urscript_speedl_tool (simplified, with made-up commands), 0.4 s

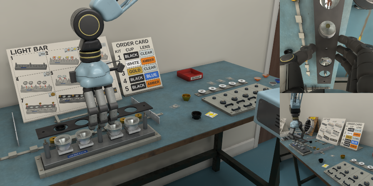R -146 386 746, 1 100 -3, 46 -3 -89, 54, tips 0 -40 176, 30 37 178, 0 37 178, -30 37 178. Base. Camera 1308, -2 39 92, 100 4 0

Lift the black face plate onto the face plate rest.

speedl(in_tool([-0.001, -0.173, -0.015, 0.00, 0.00, 0.00]), a=5)
rq_move(190)
set_thumb([0.000, 0.000, 0.000])
set_index([0.000, 0.000, 0.000])
set_middle([0.000, 0.000, 0.000])
set_ring([0.000, 0.000, 0.000])
set_base([0.000, 0.000, 0.000])
